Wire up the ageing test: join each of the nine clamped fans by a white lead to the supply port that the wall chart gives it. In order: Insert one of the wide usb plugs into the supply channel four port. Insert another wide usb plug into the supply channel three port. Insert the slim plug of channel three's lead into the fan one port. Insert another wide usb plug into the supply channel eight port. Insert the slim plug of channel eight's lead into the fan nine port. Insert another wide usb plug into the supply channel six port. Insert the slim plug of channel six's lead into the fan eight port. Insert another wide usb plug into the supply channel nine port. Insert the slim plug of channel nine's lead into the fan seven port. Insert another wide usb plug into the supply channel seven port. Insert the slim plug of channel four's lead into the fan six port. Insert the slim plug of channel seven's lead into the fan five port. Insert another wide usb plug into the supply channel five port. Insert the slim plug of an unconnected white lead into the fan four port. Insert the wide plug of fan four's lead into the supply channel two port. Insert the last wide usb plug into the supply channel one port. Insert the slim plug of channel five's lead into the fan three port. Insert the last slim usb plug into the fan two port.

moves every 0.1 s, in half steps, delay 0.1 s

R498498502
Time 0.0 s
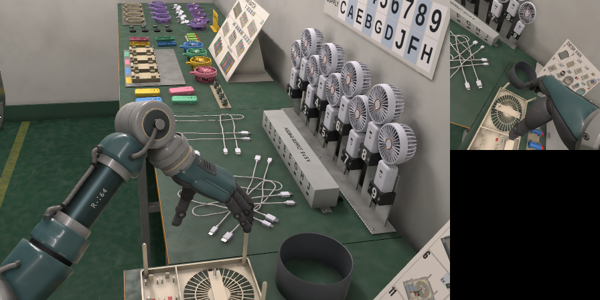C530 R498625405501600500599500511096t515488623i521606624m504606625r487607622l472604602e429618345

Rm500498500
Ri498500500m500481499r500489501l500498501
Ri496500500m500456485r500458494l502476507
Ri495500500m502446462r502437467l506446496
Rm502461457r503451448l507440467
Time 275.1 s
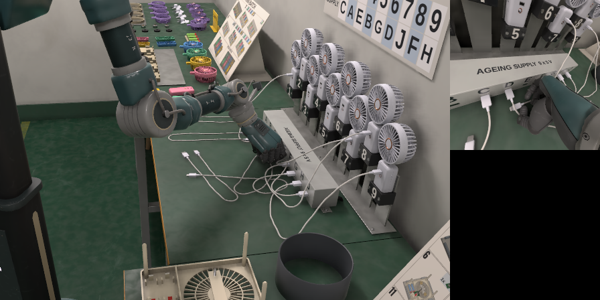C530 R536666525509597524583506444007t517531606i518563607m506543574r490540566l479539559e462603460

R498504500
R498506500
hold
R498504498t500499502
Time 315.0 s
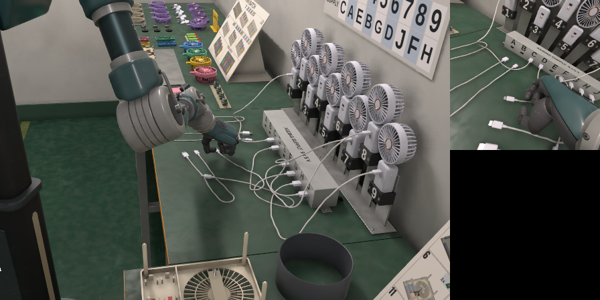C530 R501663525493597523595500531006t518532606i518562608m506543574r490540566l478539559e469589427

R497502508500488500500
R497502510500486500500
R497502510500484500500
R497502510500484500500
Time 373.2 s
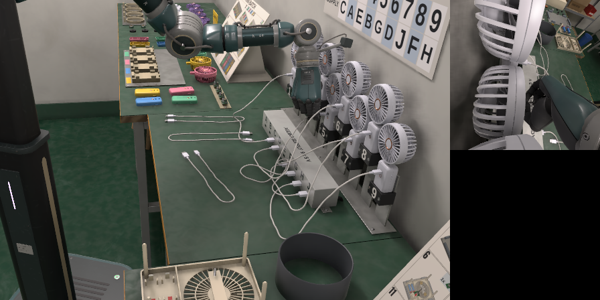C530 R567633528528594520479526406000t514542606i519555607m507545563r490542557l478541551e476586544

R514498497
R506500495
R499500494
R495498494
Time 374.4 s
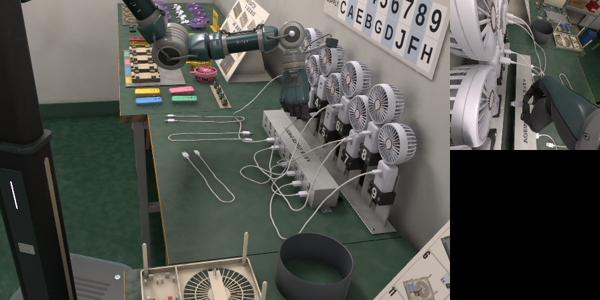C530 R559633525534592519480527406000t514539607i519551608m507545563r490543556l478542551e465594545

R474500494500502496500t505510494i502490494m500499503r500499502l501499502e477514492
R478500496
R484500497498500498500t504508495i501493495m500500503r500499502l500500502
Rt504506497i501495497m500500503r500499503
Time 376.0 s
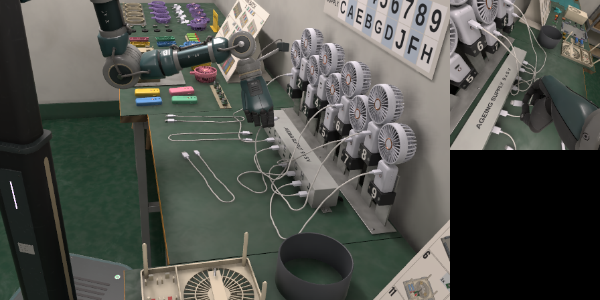C530 R532639524526593526520521404000t514538607i519551608m506544570r490541562l479539556e434606537

R428520498492434499500e422498331
R440522499492426497500m500500501r500500501l500500501e446474305
R454522502492422495500e481448298
R467520505492422495500e512428308
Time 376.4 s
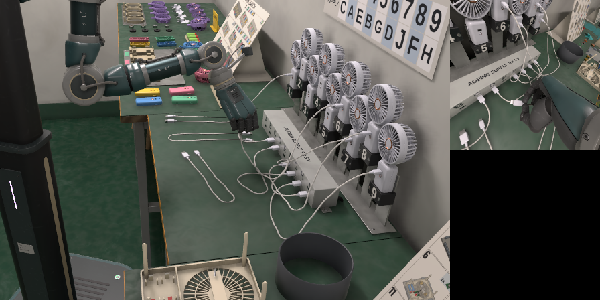C530 R517643524513595529564514424000t515538607i520551608m506544570r490541562l478539556e417606504

R477520508492422495500e527424348
R485520509493420493500e532430386
R489522511495420492500e538432407
R489526511497422490500e553428418
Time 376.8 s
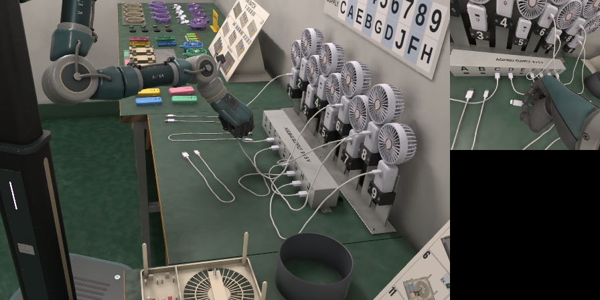C530 R512648526501596527596507472000t515538607i520551608m506544570r490541563l478539557e420591472

R491540509499434490500e559438439
R496554506499448492500
R498550504498470496500
R500538504
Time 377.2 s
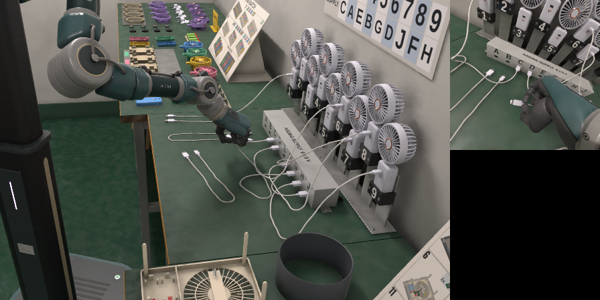C530 R510656527496597524599501513000t515538607i520551608m506544570r490541563l478539557e431579459

R500520504500498498500
hold
hold
hold
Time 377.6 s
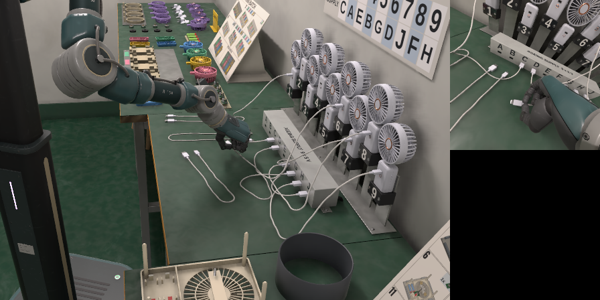C530 R510661527495597524598500518000t515538607i520551608m506544570r490541563l478539557e433580459

R500500502
R500500504
R499500506
R500500504
hold
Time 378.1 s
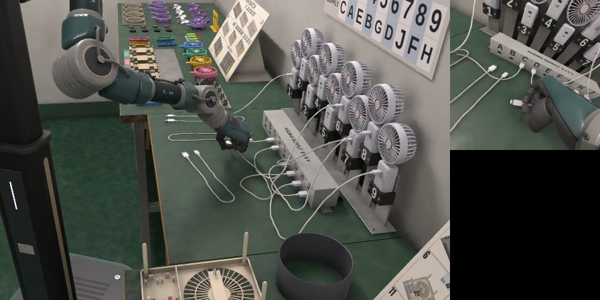C530 R511661527495597524598500518000t515538607i520551608m506544570r490541563l478539557e433580460

R500500502
hold
R498502502
R498508502
R498518502
R498526502
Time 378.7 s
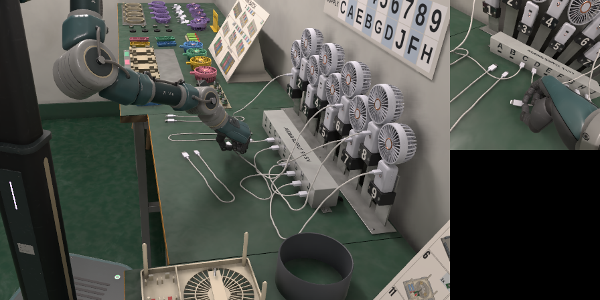C530 R511663528496597524598500518000t515538607i520551608m506544570r490541563l478539557e433580460

R498526502
R500518502
R498510502t503505497m500500501
R498504502t503501498i500501498m500500502r500500502l501500501
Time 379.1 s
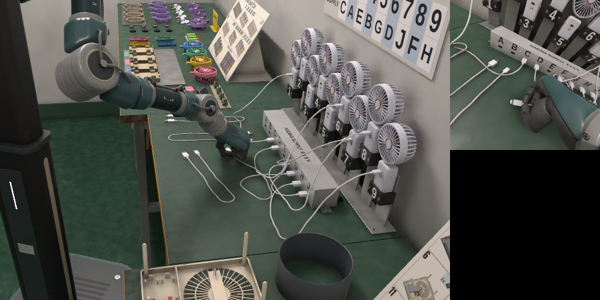C530 R511667528495597524598500518000t515538607i520551608m506544570r490541563l478539557e433583462

Rt502496500i498508499m500500503l501500502
Rt502494500i499511500m500500503r500500502l500500502
Rt501494500i499509501r500500502l500500502
hold
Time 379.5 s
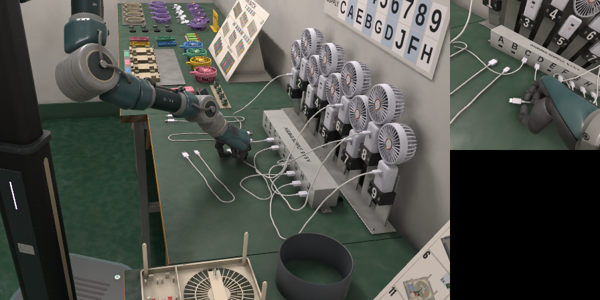C530 R511668528495597524598500518004t517534607i519560608m506544574r490541565l479539559e433583462

Rt500499500i499501500r500499501
hold
hold
hold
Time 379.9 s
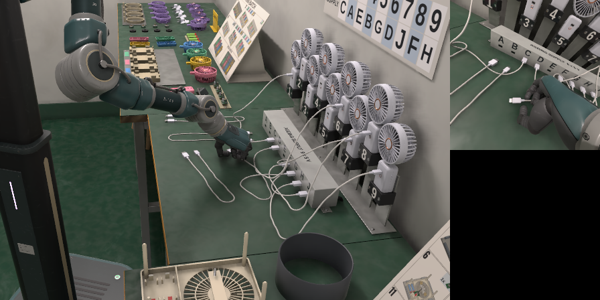C530 R511668528496597524598500518007t518532607i518562608m506544574r490540566l479539560e433583462

hold
hold
R498496502
R500490502
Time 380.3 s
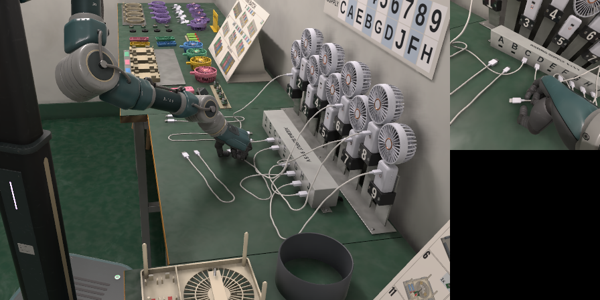C530 R511668528495597524598500518007t518532607i518562608m506544574r490540566l479539560e433583462

R500484498500488500500
R503480492500462500500
R503480490500448500500
R503488490500454500500
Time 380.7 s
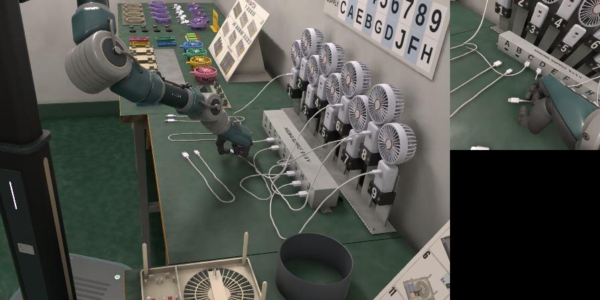C530 R511664526492597523594500535007t518532607i518562608m506544574r490540566l479539560e441576457

R501492494502468502500
R498496498500484502500
R496498502500496500500
hold
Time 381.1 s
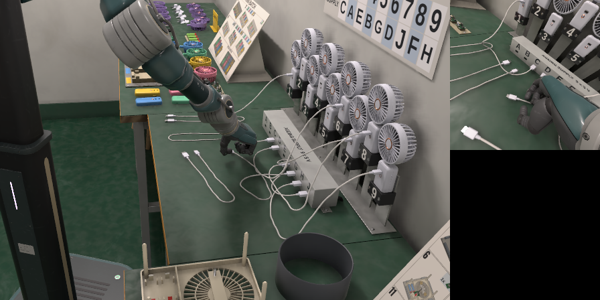C530 R511663525487597521585501552007t518532607i518562608m506544574r490540566l479539560e460560454

R498498502
hold
hold
Re500504502
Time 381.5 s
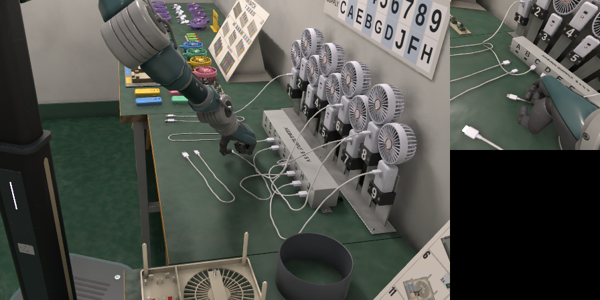C530 R511663525487597521585500552007t518532607i518562608m506544574r490540566l479539560e459560454

Re488512501
Re478520500
Re474526502
Re466532503
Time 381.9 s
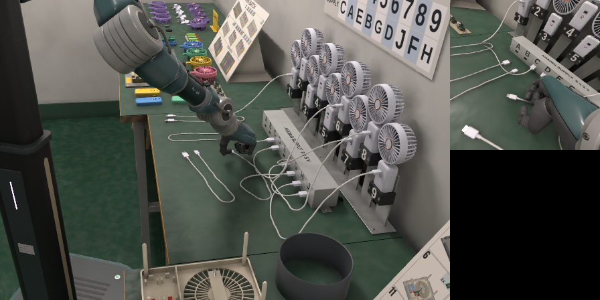C530 R511663525487597521585500552007t518532607i518562608m506544574r490540566l479539560e456562454

Re457538508
Re447548514
Re440556523
Re435564533
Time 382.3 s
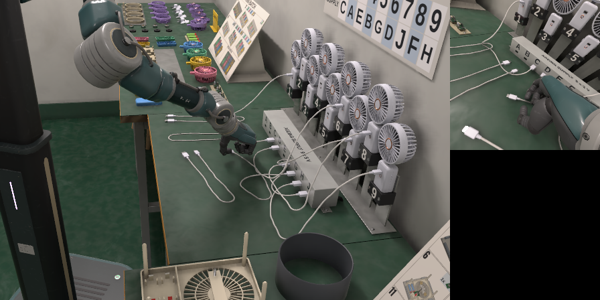C530 R511663525487597521585500552007t518532607i518562608m506544574r490540566l479539560e446571455

Re434566545
Re435568555
Re449556552
hold
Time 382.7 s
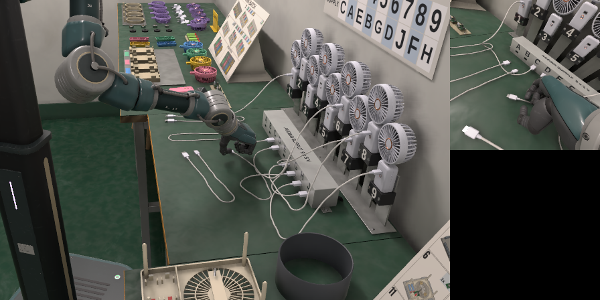C530 R511663525487597521585500552007t518532607i518562608m506544574r490540566l479539560e431585464

hold
R500500500
hold
hold
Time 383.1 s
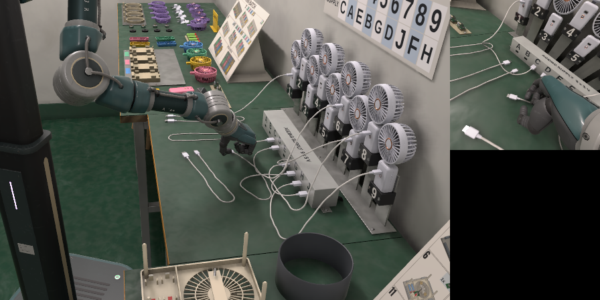C530 R511663525487597521585500552007t518532607i518562608m506544574r490540566l479539560e428588467

R498500506500498500500
R497500508500496500500
R499502510500494500500e521490492
R499502510500494498500e525484486
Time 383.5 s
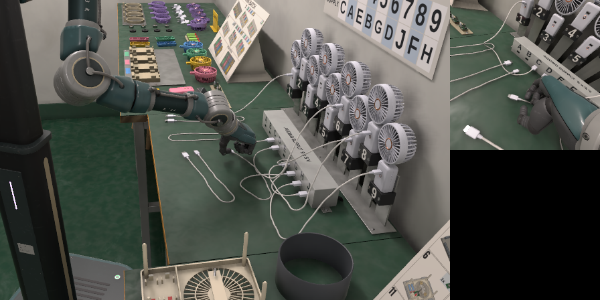C530 R511663526486597521584500554007t518532607i518562608m506544574r490540566l479539560e428588467

R497504510500494498500
R497502512500494500500
R497502512500494500500
R497502512500494500500
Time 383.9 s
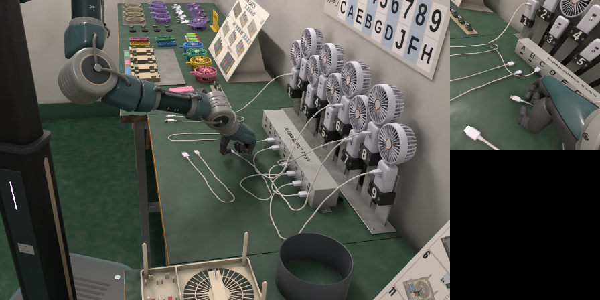C530 R511664528486597520582500558007t518532607i518562608m506544574r490540566l479539560e432586466

R497502512500494500500
R499502512500494500500
R499504508498494498500
R502506504
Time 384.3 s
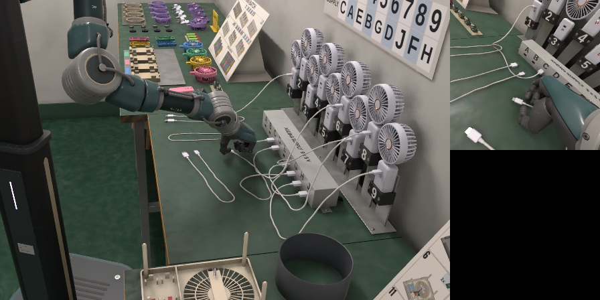C530 R511665530485597520579499561007t518532607i518562608m506544574r490540566l479539560e434586466

R504508502500500500500
R504508504
R504508504
R504508502
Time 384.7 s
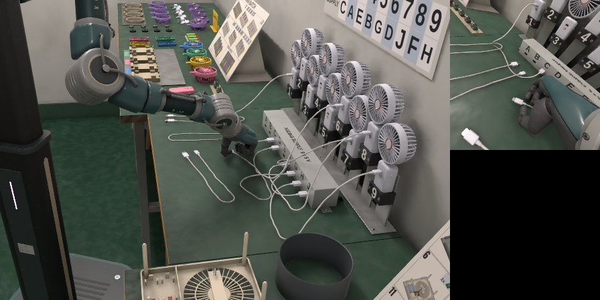C530 R512666530485597520579499562007t518532607i518562608m506544574r490540566l479539560e435587467

R504508502
R502506502
R502506502
R502506502
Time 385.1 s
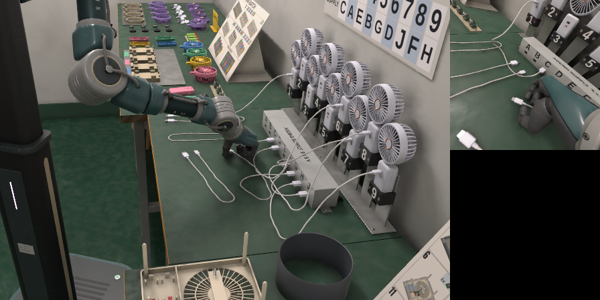C530 R513668530485597520579499562007t518532607i518562608m506544574r490540566l479539560e436587468

R498498502
hold
hold
hold
